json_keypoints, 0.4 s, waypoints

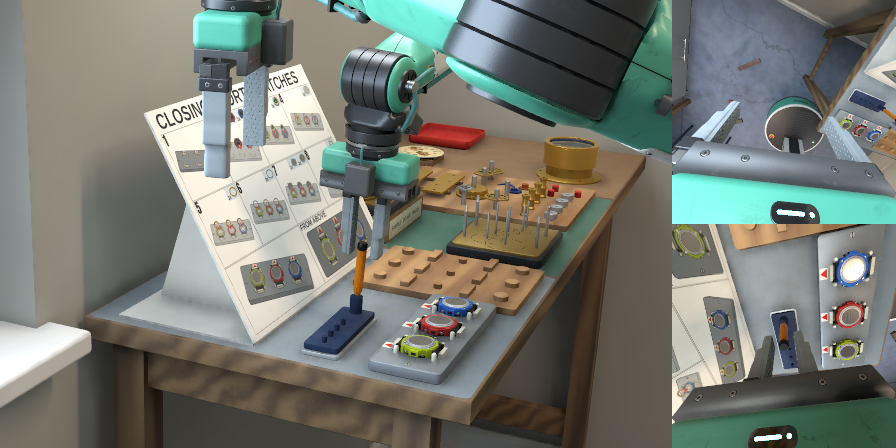R 568 -151 103, 4 -2 -100, -98 20 -5, 26. L 629 217 309, 0 0 -100, 0 -100 0, 110. Base. Camera 373 1141 545, 17 -94 -30, -98 -19 4
{"right": {"points": [563.0, -149.1, 222.9, 590.6, -155.6, 104.1, 545.8, -146.5, 102.0]}, "left": {"points": [629.2, 216.9, 428.8, 629.0, 151.9, 308.8, 629.0, 281.9, 308.8]}, "base": [0.0, 0.0, 0.000]}

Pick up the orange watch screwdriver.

{"right": {"points": [563.0, -149.1, 196.9, 590.6, -155.6, 78.1, 545.8, -146.5, 76.0]}, "left": {"points": [629.5, 217.2, 428.6, 629.4, 152.2, 308.6, 629.4, 282.2, 308.6]}, "base": [0.7, 0.4, 0.000]}
